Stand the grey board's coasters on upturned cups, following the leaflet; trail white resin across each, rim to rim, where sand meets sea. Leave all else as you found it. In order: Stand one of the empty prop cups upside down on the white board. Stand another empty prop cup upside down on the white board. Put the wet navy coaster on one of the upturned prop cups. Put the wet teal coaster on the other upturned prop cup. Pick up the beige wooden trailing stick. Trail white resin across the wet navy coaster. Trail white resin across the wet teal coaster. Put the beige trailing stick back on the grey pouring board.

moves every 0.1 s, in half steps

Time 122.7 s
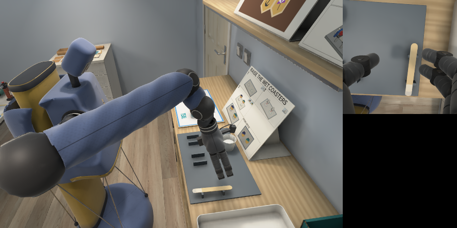C533 R530657398526597502509499400069t500453675i515545677m485545677e423574328

R488460538505500468500t500499500e454524468
R488462538505500468500e468538467
R492470529503500474500e482544468
R494478519503500484500e491536476
R496490511502500492500
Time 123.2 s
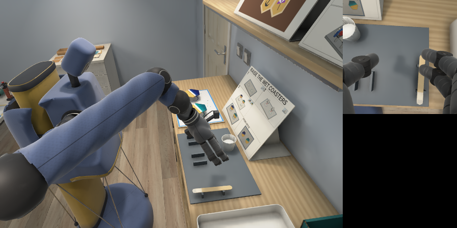C533 R528648407552585505509500400070t500453675i515545677m485545677e416580321

hold
hold
R498496502
hold
hold
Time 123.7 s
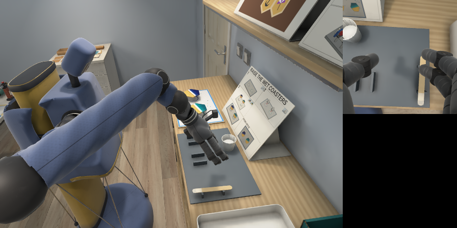C533 R528647408553585505509500400070t500453675i515545677m485545677e415581321

hold
hold
hold
hold
hold
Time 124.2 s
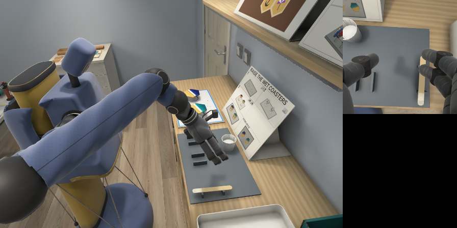C533 R528647408553585505509500400070t500453675i515545677m485545677e415581321

hold
hold
hold
hold
hold
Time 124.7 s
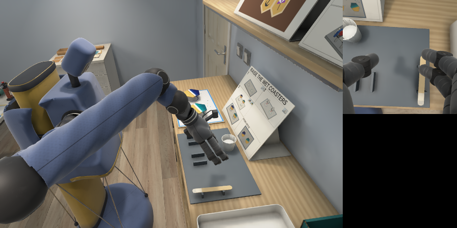C533 R528647408553585505509500400070t500453675i515545677m485545677e415581321

hold
hold
hold
hold
hold
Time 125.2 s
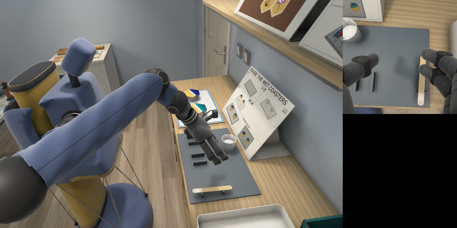C533 R528647408553585505509500400070t500453675i515545677m485545677e415581321

done
